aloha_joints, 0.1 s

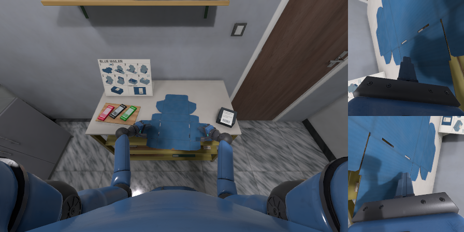R joints 13 -4 94 44 -57 29, 547 -187 841, 66 45 -60, 50 34 80, 0. L joints 13 1 88 47 -62 23, 567 180 841, 60 -53 -60, -45 40 -80, 0. Torso joints 713. Base. Head 0 55. Camera 102 0 1628, 57 0 -82, 0 -100 0
[0.229, 0.026, 1.536, 0.827, -1.084, 0.401, 0.00, 0.222, -0.074, 1.644, 0.772, -0.994, 0.507, 0.00, 0.713, 0.000, 0.000, 0.000, 0.000, 0.960]

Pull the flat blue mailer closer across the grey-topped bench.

[0.226, 0.037, 1.526, 0.830, -1.089, 0.397, 0.00, 0.221, -0.077, 1.650, 0.769, -0.994, 0.512, 0.00, 0.713, 0.000, 0.000, 0.000, 0.001, 0.960]
